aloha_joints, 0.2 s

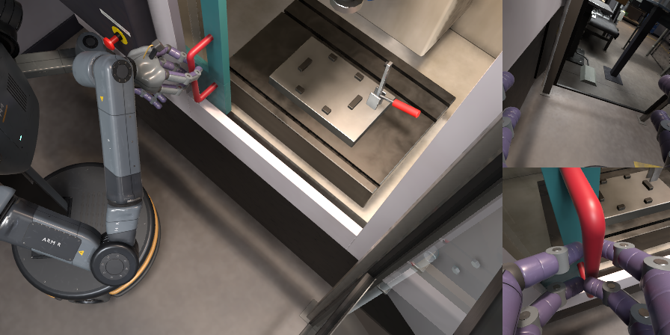R joints 58 23 -49 127 -145 95 -46, 537 118 1201, 70 37 -61, 47 -88 0, 8, tips 22 -10 172, 22 18 179, -22 4 173, -22 -11 174. L joints -52 -2 23 120 -84 70 -172, 348 184 875, 59 -76 -29, -65 -65 38, 151, tips 22 88 176, 22 -88 176, -22 -88 176, -22 88 176. Torso joints 691. Camera 652 -619 2300, 3 39 -92, 100 -4 1
[-0.905, -0.043, 0.399, 2.089, -1.470, 1.227, -2.995, 1.00, 0.022, 0.088, 0.176, 0.022, -0.088, 0.176, -0.022, -0.088, 0.176, -0.022, 0.088, 0.176, 1.018, 0.396, -0.849, 2.212, -2.529, 1.652, -0.803, 0.05, 0.022, -0.010, 0.172, 0.022, 0.018, 0.179, -0.022, 0.004, 0.173, -0.022, -0.011, 0.174, 0.691]

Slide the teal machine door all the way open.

[-0.904, -0.042, 0.397, 2.090, -1.473, 1.225, -2.994, 1.00, 0.022, 0.088, 0.176, 0.022, -0.088, 0.176, -0.022, -0.088, 0.176, -0.022, 0.088, 0.176, 1.012, 0.417, -0.839, 2.220, -2.521, 1.638, -0.811, 0.08, 0.022, -0.012, 0.172, 0.022, 0.020, 0.178, -0.022, 0.008, 0.173, -0.022, -0.012, 0.174, 0.691]
